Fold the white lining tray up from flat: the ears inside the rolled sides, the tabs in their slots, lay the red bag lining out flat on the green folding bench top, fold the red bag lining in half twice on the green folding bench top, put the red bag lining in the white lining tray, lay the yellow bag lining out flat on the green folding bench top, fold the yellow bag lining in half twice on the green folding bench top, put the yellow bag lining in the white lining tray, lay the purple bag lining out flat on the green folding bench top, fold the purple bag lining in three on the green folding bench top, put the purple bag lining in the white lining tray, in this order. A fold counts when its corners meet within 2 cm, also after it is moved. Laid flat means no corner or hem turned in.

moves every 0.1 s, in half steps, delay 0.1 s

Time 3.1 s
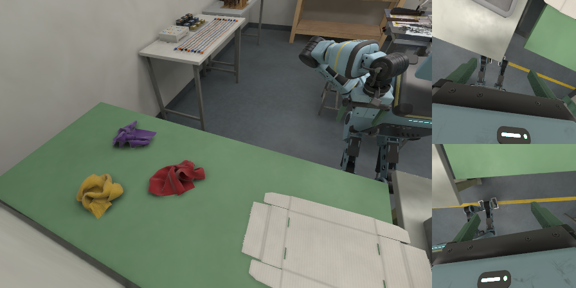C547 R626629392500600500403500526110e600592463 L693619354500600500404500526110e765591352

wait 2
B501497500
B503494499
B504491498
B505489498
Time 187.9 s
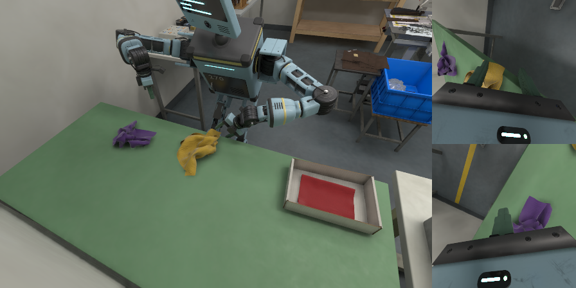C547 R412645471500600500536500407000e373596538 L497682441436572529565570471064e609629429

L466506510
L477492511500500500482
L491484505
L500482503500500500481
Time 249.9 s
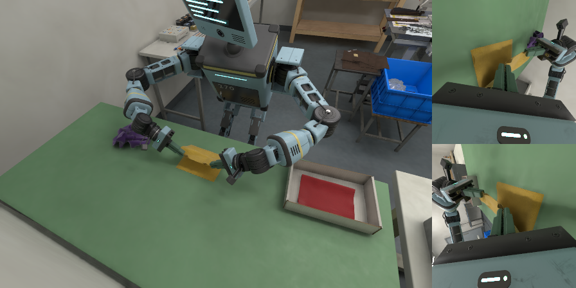C547 R458665391576554464442582500002e395626484 L487664376423553536463418544002e597627394

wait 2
R490508498506502503500 L503510492500496494500
R486518497511506503500 L499518490502494490500
R482526492515510505500 L492526488506492486500
R480530491517510506500 L489530488509490483500
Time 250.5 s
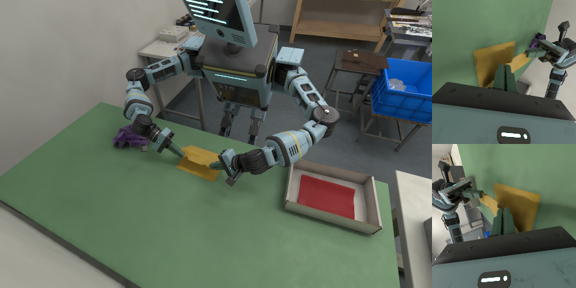C547 R456668390575557465441581507002e396625483 L486667375425556535458419540002e594627393

R482528492515508505500 L492528488506490483500
R486522494511508503500e506490489 L495522491503494489500
L499512493502496493500
R493504498503502503500
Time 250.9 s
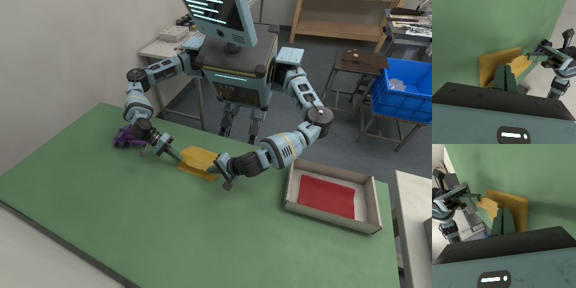C547 R454672388572561466441579516002e397624480 L484671373428561533450421535002e590627393

hold
hold
hold
R493506498506504503500 L502506493500498494500
R490514493510506505500 L499514487503494489500
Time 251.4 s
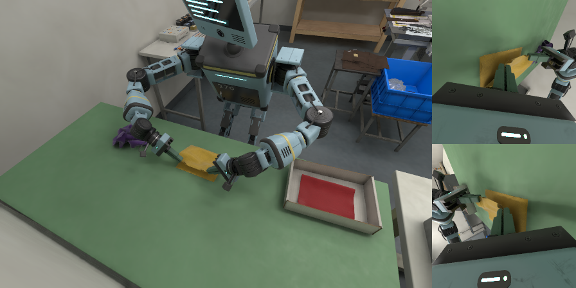C547 R454673388572561467440579516002e397624480 L484671373428561533449421535002e589627393

R489522488514508506500 L499522484505492485500
R489528488515510508500 L499528484505490485500
R492522494511508506500 L500522489502492487500
R494510497507504504511 L502510493500496492511
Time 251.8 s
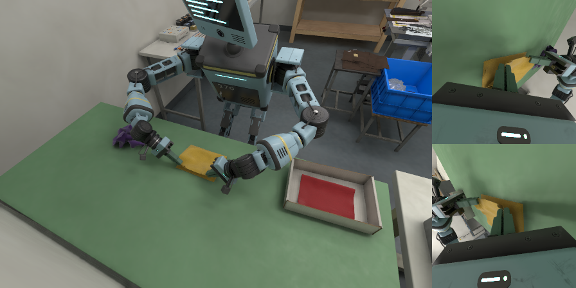C547 R453677386568567469439575527002e400624476 L482676371432566532440425529002e585626392

R496500498 L502500496
R500494500501502501509 L500496500500500500507
R494494505 L507496499500500500500
R483494511 L520494495e513490499
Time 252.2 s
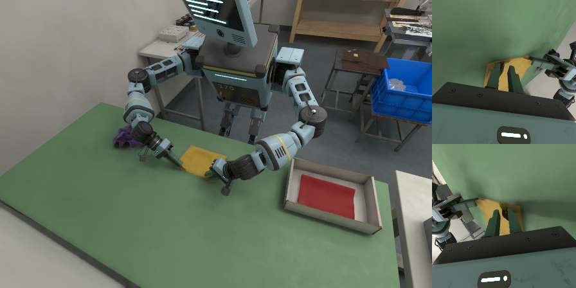C547 R453677386566568469438573529018e400623476 L482676370433568531439426529018e585626392

R471490519 L536494491e525486501
R464482526 L546490487e535490502
R467462523 L544470486
R477448516 L534452490
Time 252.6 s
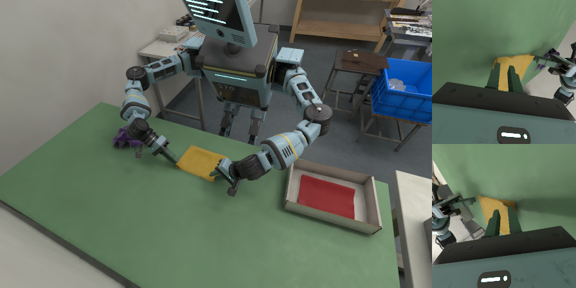C547 R447675389566568469438573529018e397621481 L489674368433568531438427529018e590623393

R487450510e492470515 L521446494
R491468505 L510458496
R497484503 L503476497
R500496500
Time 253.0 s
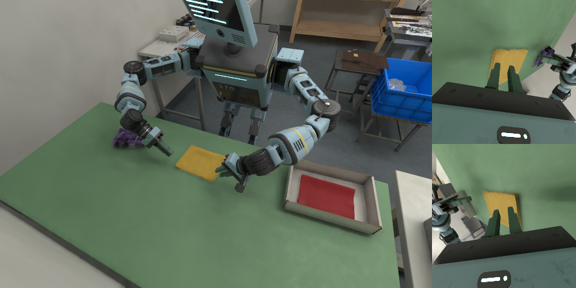C547 R443665392566568469438573529018e395616484 L494664367433568531439427529018e595619393

L500500500
hold
hold
hold
R507500504493488513482 L500500508486512497482
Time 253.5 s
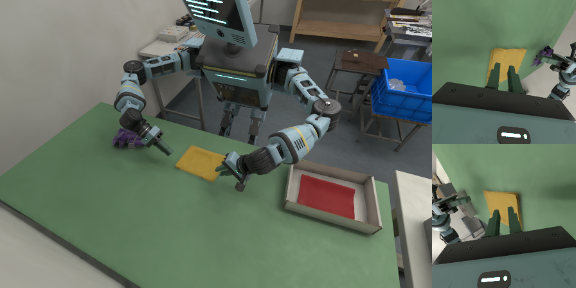C547 R444665392566568469438573529018e395616484 L495664367434568531438427529018e595619393

R514498512485472528500 L499498520469528493500
R524496519479454545500 L498496532451548489500
R529500525476440556500e519452479 L497498538441562484500e475452499
R532504528477430560500e528450471 L496502542440572480500e463450499
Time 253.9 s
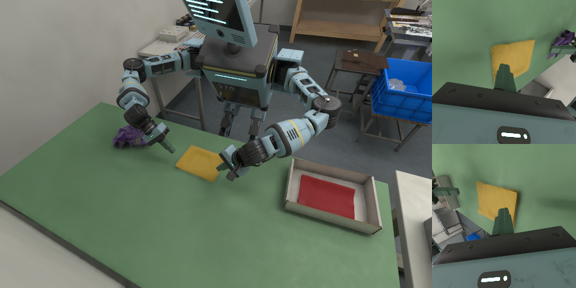C547 R447665395555579475418558503000e396612483 L494663372445580527446442562000e593615393

R530508529481424559500e532454467 L497508544443578477500e456458503
R532516528489422555500e538462461 L496516542450582476500e449466504
R533522526494420552500e544470456 L496520542455584473500e442470505
R533528526500418550500e551478452 L496526542463584469500e435480504
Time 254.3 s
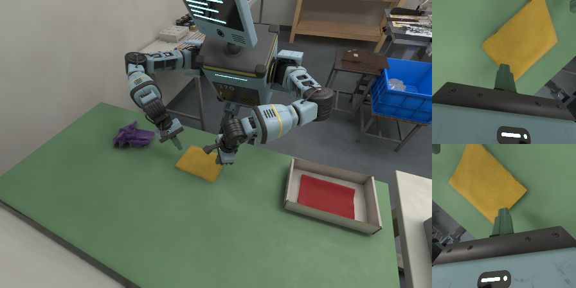C547 R455668402525596490420514442000e405601474 L493667382476596512496486599000e581605394

R530534526504420545500e552484451 L496532540468582467500e430488508
R522548520508438534500e544502459 L498548530478562474500e443500504
R515560513506458521500e532516467 L499558520486542483500e458512502
R508556506504480510500 L501554510495520491500e480518499
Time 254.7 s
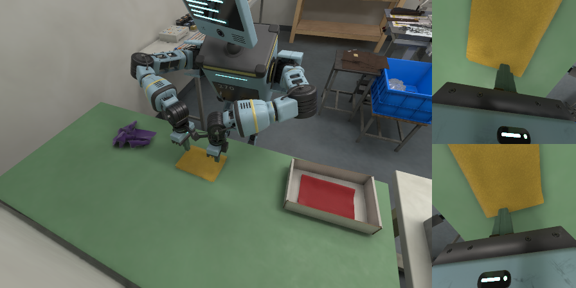C547 R460678406501600499454500411000e414601465 L493676389499600500541500591000e569604395

R503540500 L500540503e490516498
R502520493 L502522496
R500510489500500500500 L502510490500498500500
R499506479500496500500 L502508482500496500500
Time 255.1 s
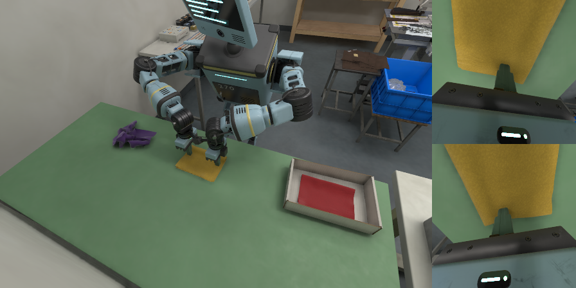C547 R461683406500600500456500410000e415603463 L493681389500600500544500590000e568606394

R499506473 L503506477500494500500
R499506482501498499500
L502506493
hold
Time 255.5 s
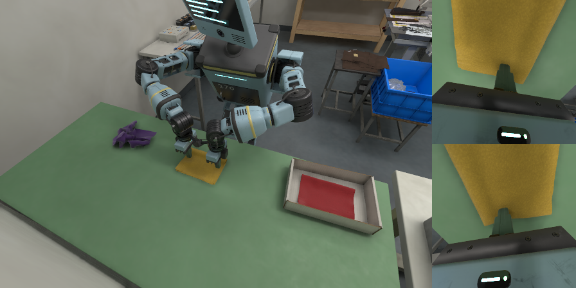C547 R461683402500600500459500409000e417605461 L493681386500600500542500591000e568607394

R501506499
hold
R500506500500500500500 B492500500
B477500499
B462500499
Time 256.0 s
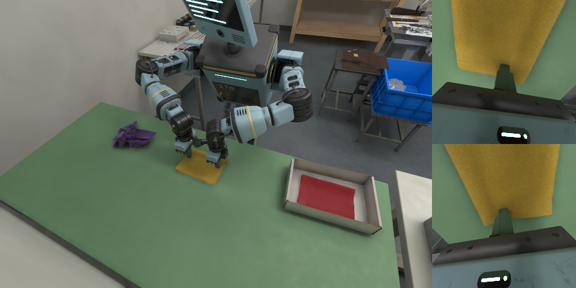C547 R461683403500600500459500409000e419605465 L494681387500600500542500591000e569607398

B450500499
R503506506 B444500499
B445500499
B452500499
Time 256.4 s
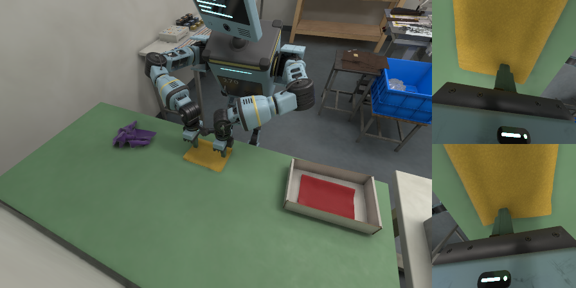C547 R470683424500600500459500409000e428605486 L503681407500600499542501591000e578607418

B464500499
B478500499
R499506496 L499508496
hold
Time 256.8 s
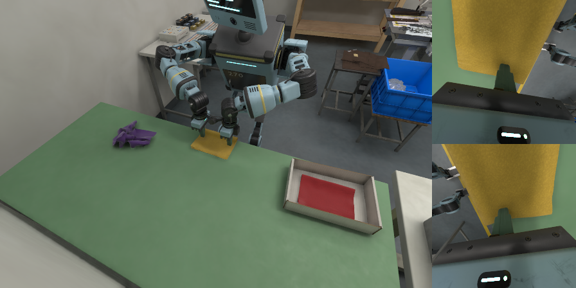C547 R476683437500600500458500409000e433605496 L508681421500600499542501591000e583607428

hold
hold
hold
hold
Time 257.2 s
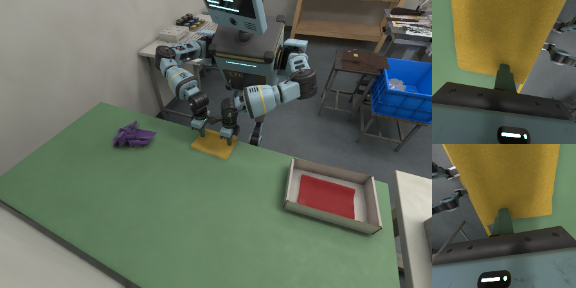C547 R475683436500600500458500409000e432605496 L508681420500600499542501591000e582607428

R503502506500500500500 L503504506
R505504511 L505506514
R507504513 L508506517
R507502513 L507504516
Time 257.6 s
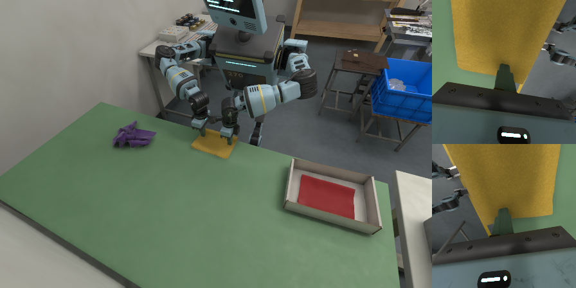C547 R476683437500600500459500409000e432605496 L509681421500600499542501591000e583607428

R504492510500500500500 L504494510
R501478504496500501540 L503480506497498503540
R504470507480500508540 L504472507481498509540
R510470513464500517540 L508470514466500516540
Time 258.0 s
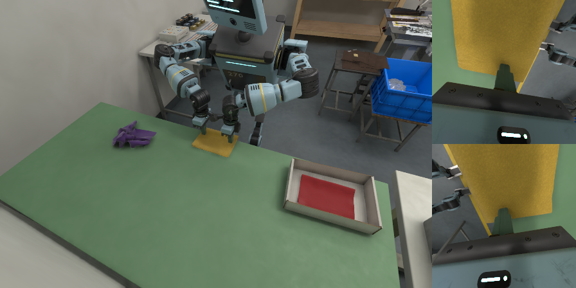C547 R477681439499600499459499409000e431603497 L509680423500600498542502591000e585605428

R512480522451500524540e499442523 L512480522451500521540e531450509
R513488523443500527537 L515488524443500527540
R516492526438500528500 L515492527440500527500
R518490525438500528500 L515490527438500528500
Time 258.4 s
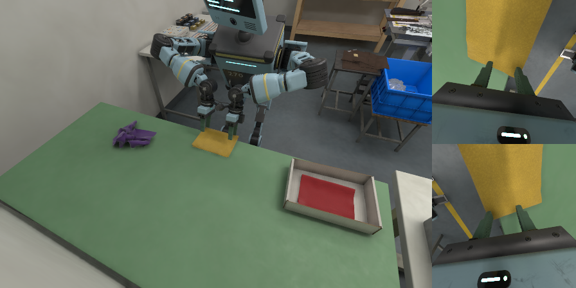C547 R479676443484593466462463415058e431592502 L512675427485593466539537584055e590596429

R518486525438500528500 L512486527438500528500
R519484526440500527500 L512486527441500528500
R516488523450500520500 L509486524453500523500
R512492516466500513500 L507490519467500517500e447518506
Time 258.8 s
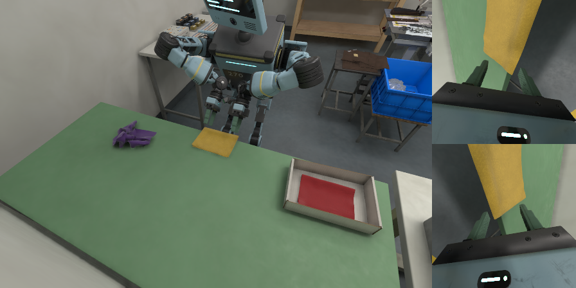C547 R483674450467561428476420444066e442593493 L516673434468561427526580555066e580598430

R507494507481500507500 L503494509481500509500
hold
hold
hold
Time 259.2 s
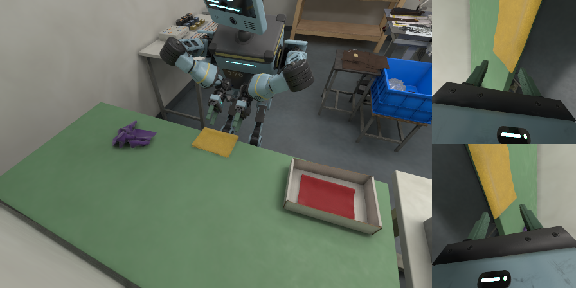C547 R484673452465550421479413455066e445595491 L516671436464550421520587545066e576599431

R500510503497500503500 L500508503496500501500
R500520506491500505500 L501520507493500504500
R500532506489500505500 L501534507489500505500
R499542501487500507500 L498542504487500507500
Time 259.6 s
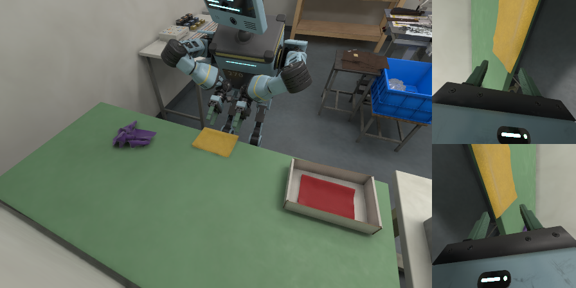C547 R484675452464547420481412457066e447598489 L516673436464547420519588543066e574602431

R495544491490500504500 L495544494491500503500
R491540481e507528490 L491540481496500501500e483524502
R484524468e497506500 L487526468
R483510461500500500496e493494504 L483512461500500500496
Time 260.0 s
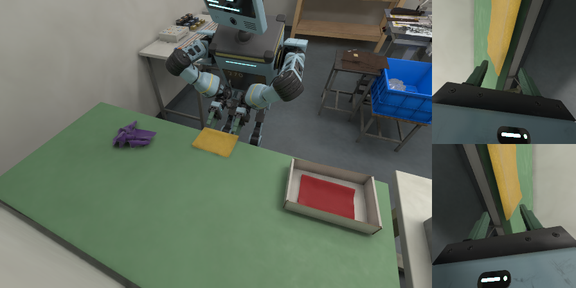C547 R483683450463541417483409463066e450606485 L515682435463541417517591537066e568611431

R483498464 L485498464
R489492477500500500484 L489492477501500499488
R495488491 L495488491
R501488501500500500485 L500486500500500500484
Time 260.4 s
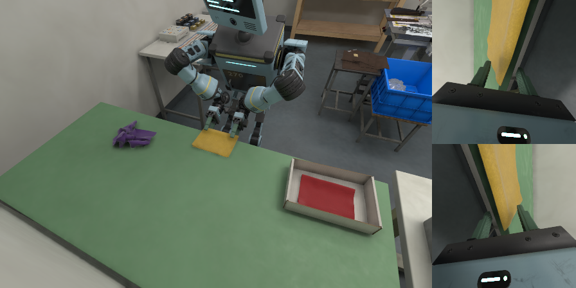C547 R480684443463540417483409463050e448604487 L512683428463541417517591537050e571608430

R504490507 L504490507
R505494509500500500483 L505496509500500500483
R503498509 L504500510
R503502509500500500479 L503500509500500500480
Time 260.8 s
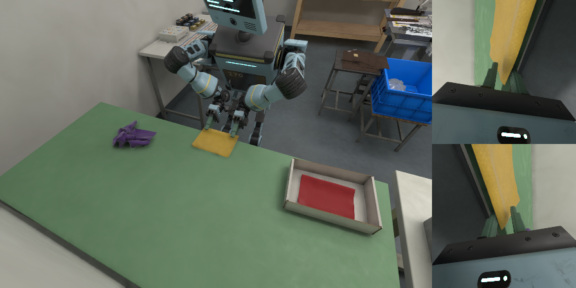C547 R480682444463540417483409463021e448603487 L513681429463541417517591537020e571607430

R503502506 L503502506
R504502504 L503502506
hold
R501504504 L501504504
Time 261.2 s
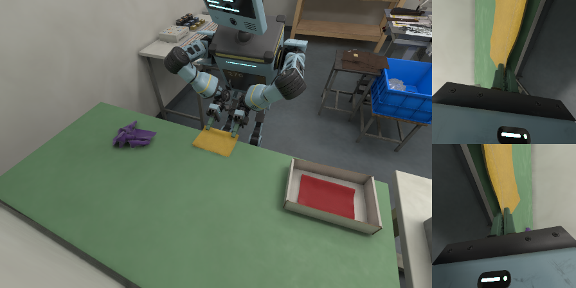C547 R481682446462540417483408463003e449604487 L513681430463540416517591537004e570608431

L501504501
hold
R500502500
hold
R499500499504500499500 L500502500503500500500
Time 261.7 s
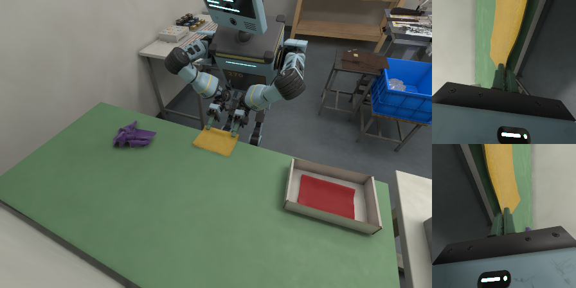C547 R481682446462540416483408464003e449605486 L513681431463540416517592536004e570608431

R499490496510500496500 L499492496510500496500
R495478491517500492500e475456523 L497480491517500492500
R492460486527500488500e456440541 L495460486527500488500
R491446484534500484500e436444558 L493446481534500484500
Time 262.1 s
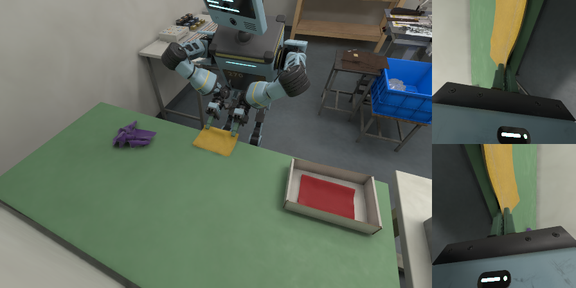C547 R480678445465552422479415452003e443596491 L513676429465552422521586547004e577601430

R489434480539500483500e437442565 L491434479539500483500
R487424477540500481500e444452563 L489424477543500481500e578446509
R487414474544500480500e455464557 L489414474544498480500e566460509
R487412474546500479500e472470543 L490412471544498480500
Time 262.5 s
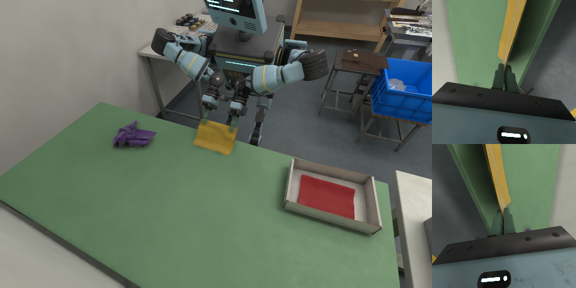C547 R478664440472574438470432433003e433588502 L511663425473574438530567567004e589590432

R487406474546500479500 L488406470544500480500
R487402474544500480500 L488402470544500480500
R487406474542500483500 L488406470540500481500
R487410471536498485500 L487410468534500484500
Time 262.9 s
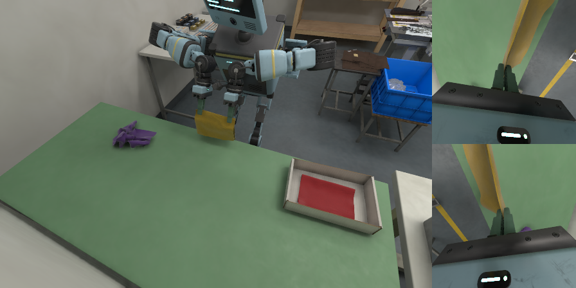C547 R475643434485592465462462416003e430582508 L508642418484592465537538584004e594583435

R488426476524498488500 L488426473526500489500
R491448481514500492500e526490487 L492448480516500493500e470490509
R495474491507500496500 L496474490507500496500
R499490499503500500500
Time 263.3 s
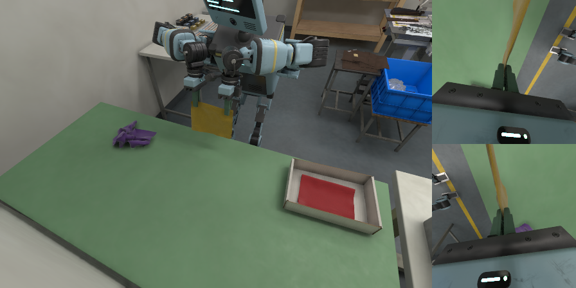C547 R473628429492598481460479411003e436580504 L505627413491598482540520589004e586581437

L500500500
R499502499
hold
hold
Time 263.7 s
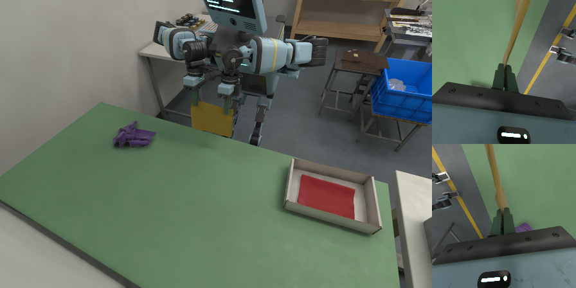C547 R473628429492598481460479411003e437580504 L505627413491598481540521589004e586581437

B501502500
B502504500
B502507500
B502510500
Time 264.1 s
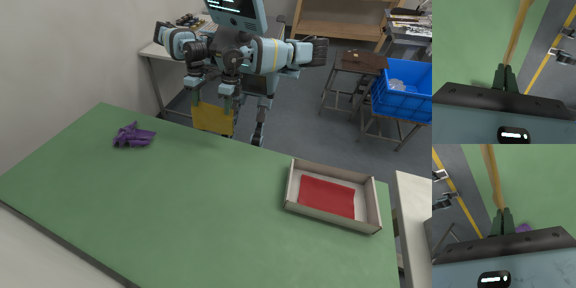C547 R474629427492598481460479411003e438580503 L506627412491598481540521589004e587581435

B502513500
B503515500
B504517501
B504520501
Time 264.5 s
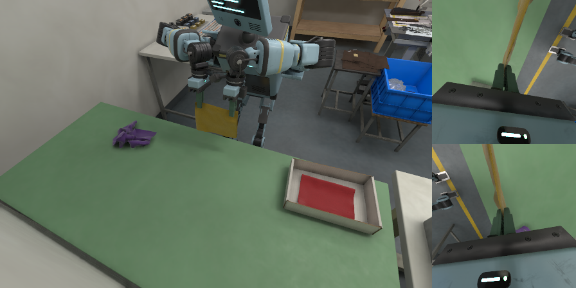C547 R479628424492598481460479411003e443580499 L512627408491598481540521589004e593581432

B505522500
B505524500
B505526501
B506528501
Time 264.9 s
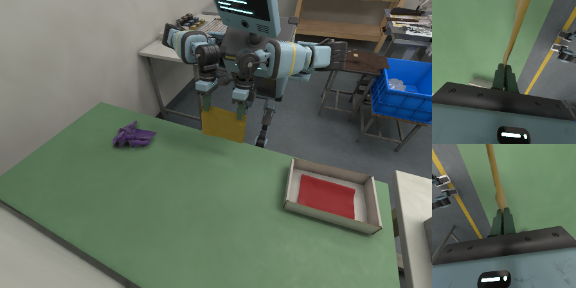C547 R488629417492598481460479411003e451580493 L520627402491598481540521589004e601581426

B507530500
B507532500
B507534501
B507535501
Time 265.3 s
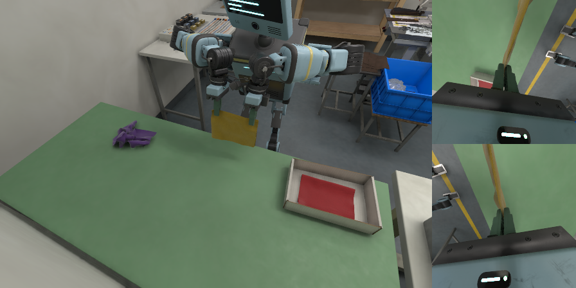C547 R499629409492598481460479411003e463580484 L532627394491598481539521590004e613581417

B508536501
B508537501
B508538501
B508540500
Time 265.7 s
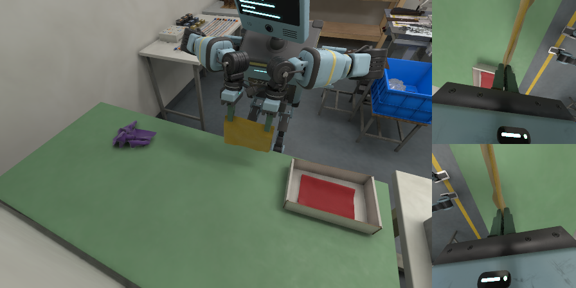C547 R513629399492598481461479410003e476580474 L545627384491598481539521590004e626581408

B508540500
B509540501
B509541501
B509541501
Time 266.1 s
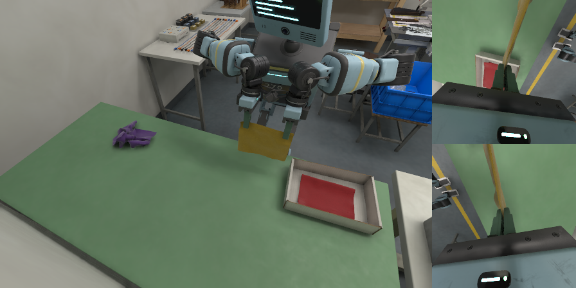C547 R527629388492598481461479410003e490580464 L560627373491598481539521590004e641581397

B508540501
B508540501
B508540500
B509539500
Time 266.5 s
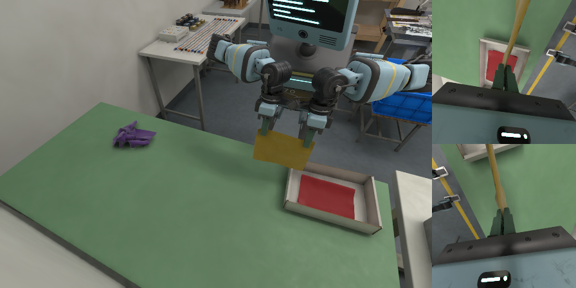C547 R540628379492598481461479410003e501580455 L573627364491598481539521590004e652581390

B509539501
B508538501
B507537501
B507535501
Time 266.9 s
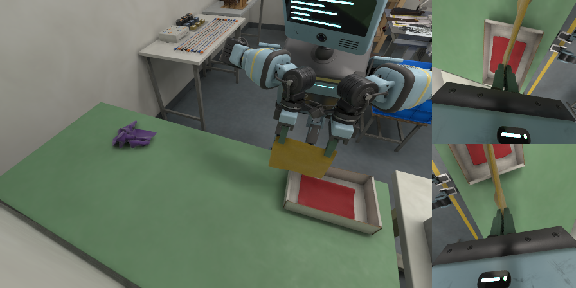C547 R554629369492598481461479410003e515580445 L587627354491598481539521590004e666581380

B507534501
B507532500
B507531500
B507529500
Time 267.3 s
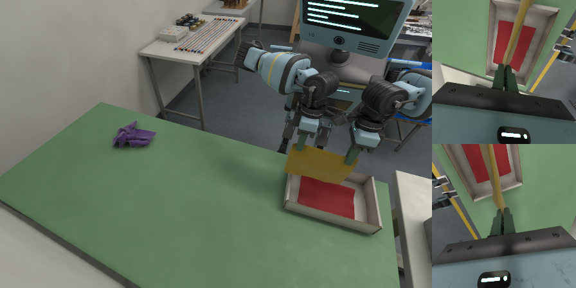C547 R568629359492598481461479410003e530580434 L600627344492598481539521590004e681581369

B506527501
B505525501
B504523501
B504521500
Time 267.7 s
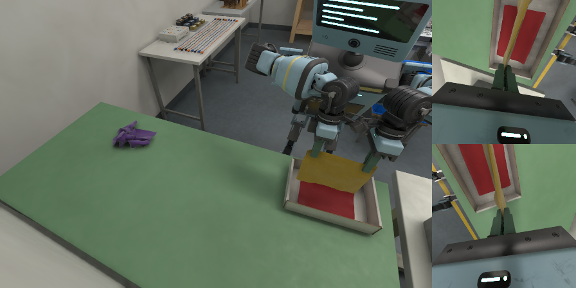C547 R576629353492598481461479410003e537580429 L609627338492598481538521590004e688581364

B504518500
B504516500
B503513500
L500500500 B502511500
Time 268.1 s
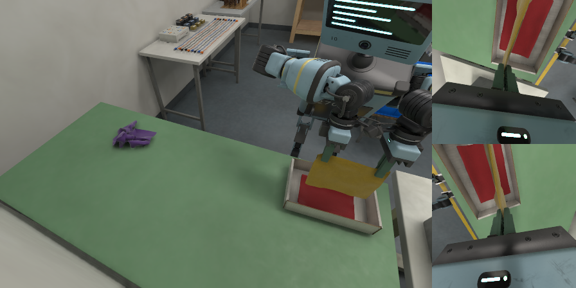C547 R583629348492598481461479410003e545580423 L616627333492598481538521590004e696581358

B502508500
B501506500
hold
hold
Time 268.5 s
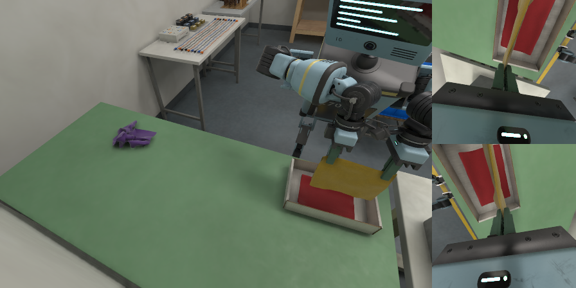C547 R585629347492598481461479410003e547580422 L618627332492598481538521590004e698581357

hold
hold
hold
hold
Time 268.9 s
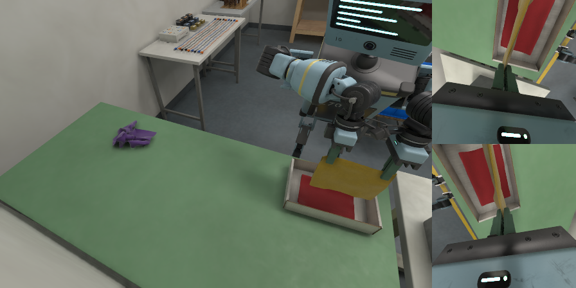C547 R585629347492598481461479410003e547580422 L618627332492598481538521590004e698581357

hold
hold
R500500500 L500500500
R493502493499498501500 L495502494499498501500
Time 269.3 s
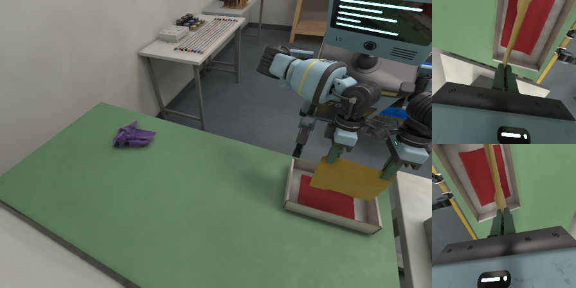C547 R585629347492598481461479410003e547580422 L618627332492598481538521590004e698581357

R484504480494496503500 L486504483494496503500
R471514464490494504500 L474514470489494503500
R462524451486492505500 L466524458484492504500
R463538452484494507500 L467538459484494507500
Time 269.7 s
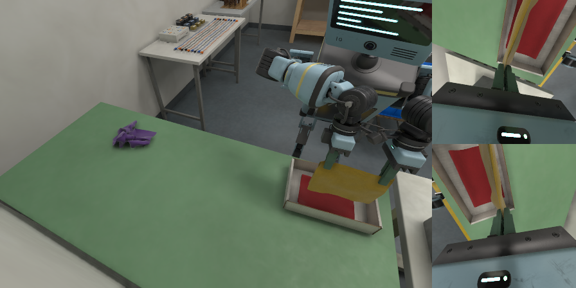C547 R580631340490596474466472410003e546583420 L613630326490596474534528590004e694582357

R476552465484496507500e489520497 L480554470486496505500e490516493
R489560480489498505500e487518498 L492562483489498505500e502516493
R497562494491500503500e487520498 L499562496491500503500
R504558510494500503500 L505558511496500501500
